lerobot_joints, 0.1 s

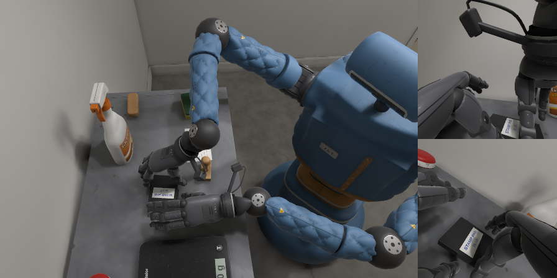R joints -25 138 45 102 82 -79 104, 638 -343 32, 7 2 -100, 62 -79 3, 85, tips 17 -4 124, 28 96 125, 6 99 125, -17 97 121. L joints 101 -9 -84 67 9 -33 113, 681 -278 58, 29 -79 -53, -82 8 -57, 96, tips 17 13 122, 29 -106 123, 6 -107 125, -18 -107 121. Torso joints 159. Camera 838 -7 769, -43 -38 -82, -65 76 0
{"right_j1.pos": -25.3, "right_j2.pos": 137.9, "right_j3.pos": 45.1, "right_j4.pos": 101.8, "right_j5.pos": 82.4, "right_j6.pos": -79.3, "right_j7.pos": 103.6, "right_grip.pos": 88, "right_thumb_x.pos": 16.8, "right_thumb_y.pos": -3.6, "right_thumb_z.pos": 123.6, "right_index_x.pos": 28.1, "right_index_y.pos": 96.3, "right_index_z.pos": 125.2, "right_middle_x.pos": 5.6, "right_middle_y.pos": 98.8, "right_middle_z.pos": 124.7, "right_ring_x.pos": -17.1, "right_ring_y.pos": 97.4, "right_ring_z.pos": 120.8, "left_j1.pos": 101.2, "left_j2.pos": -8.5, "left_j3.pos": -83.8, "left_j4.pos": 66.9, "left_j5.pos": 8.6, "left_j6.pos": -32.9, "left_j7.pos": 113.2, "left_grip.pos": 100, "left_thumb_x.pos": 16.9, "left_thumb_y.pos": 12.7, "left_thumb_z.pos": 122.0, "left_index_x.pos": 29.1, "left_index_y.pos": -106.0, "left_index_z.pos": 123.5, "left_middle_x.pos": 5.6, "left_middle_y.pos": -106.9, "left_middle_z.pos": 124.6, "left_ring_x.pos": -18.0, "left_ring_y.pos": -107.0, "left_ring_z.pos": 121.0, "t1.pos": 158.7}

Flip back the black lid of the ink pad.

{"right_j1.pos": -26.5, "right_j2.pos": 138.0, "right_j3.pos": 44.4, "right_j4.pos": 102.5, "right_j5.pos": 81.3, "right_j6.pos": -78.2, "right_j7.pos": 105.1, "right_grip.pos": 72, "right_thumb_x.pos": 16.9, "right_thumb_y.pos": 2.5, "right_thumb_z.pos": 123.2, "right_index_x.pos": 27.1, "right_index_y.pos": 86.3, "right_index_z.pos": 125.2, "right_middle_x.pos": 5.6, "right_middle_y.pos": 86.8, "right_middle_z.pos": 124.7, "right_ring_x.pos": -16.1, "right_ring_y.pos": 85.4, "right_ring_z.pos": 120.8, "left_j1.pos": 99.4, "left_j2.pos": -9.6, "left_j3.pos": -83.4, "left_j4.pos": 65.7, "left_j5.pos": 6.3, "left_j6.pos": -32.5, "left_j7.pos": 113.5, "left_grip.pos": 100, "left_thumb_x.pos": 16.9, "left_thumb_y.pos": 12.6, "left_thumb_z.pos": 122.0, "left_index_x.pos": 29.1, "left_index_y.pos": -106.0, "left_index_z.pos": 123.5, "left_middle_x.pos": 5.6, "left_middle_y.pos": -106.9, "left_middle_z.pos": 124.6, "left_ring_x.pos": -18.0, "left_ring_y.pos": -107.0, "left_ring_z.pos": 121.0, "t1.pos": 158.7}
